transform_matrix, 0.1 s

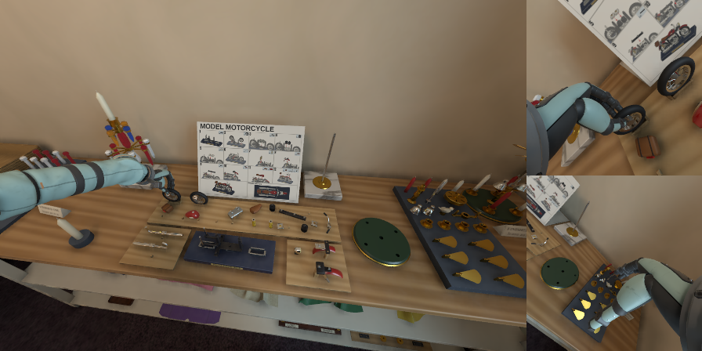R 377 -455 1149, 0 0 -100, 100 0 0, 81, tips 13 -10 103, 18 89 104, 3 90 105. L 611 431 864, 0 0 -100, -100 3 0, 9, tips 13 -27 104, 20 -49 105, 5 -48 105. Base. Head 6 34. Camera 146 10 1377, 74 9 -66, 11 -99 -1
right matrix: -0.001 1.000 -0.004 0.377 1.000 0.001 0.004 -0.455 0.004 -0.004 -1.000 1.149; gripper: 0.081; thumb: 0.013 -0.010 0.103; index: 0.018 0.089 0.104; middle: 0.003 0.090 0.105
left matrix: -0.034 -0.999 0.001 0.611 -0.999 0.034 -0.001 0.431 0.001 -0.001 -1.000 0.864; gripper: 0.009; thumb: 0.013 -0.027 0.104; index: 0.020 -0.049 0.105; middle: 0.005 -0.048 0.105
base: 0.000 0.000 0.000
head: 0.110 0.598

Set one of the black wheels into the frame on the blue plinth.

right matrix: 0.000 1.000 -0.003 0.377 1.000 0.001 0.005 -0.455 0.005 -0.003 -1.000 1.149
left matrix: -0.033 -0.999 0.000 0.604 -0.999 0.033 -0.001 0.417 0.001 0.000 -1.000 0.888; gripper: 0.000; thumb: 0.015 -0.043 0.099; index: 0.019 -0.042 0.103; middle: 0.004 -0.040 0.101
